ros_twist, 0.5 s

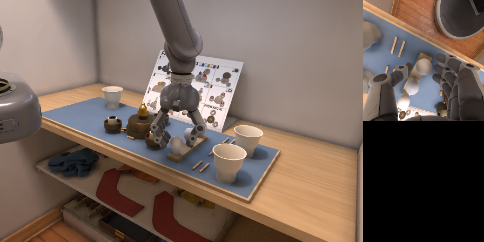R 525 -61 80, 0 0 -100, -70 71 0, 52, tips 0 -39 176, 30 36 178, 0 36 178, -30 36 178. Base. Camera 77 -646 440, 57 73 -38, 80 -60 6

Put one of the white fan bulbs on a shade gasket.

twist: {linear: {x: 0.001, y: -0.001, z: -0.007}, angular: {x: 0.00, y: 0.00, z: 0.00}}
gripper: {position: 0.052}
thumb: {thumb_x: 0.000, thumb_y: 0.000, thumb_z: 0.000}
index: {index_x: 0.000, index_y: 0.000, index_z: 0.000}
middle: {middle_x: 0.000, middle_y: 0.000, middle_z: 0.000}
ring: {ring_x: 0.000, ring_y: 0.000, ring_z: 0.000}
cmd_vel: {linear: {x: 0.000, y: 0.000}, angular: {z: 0.000}}
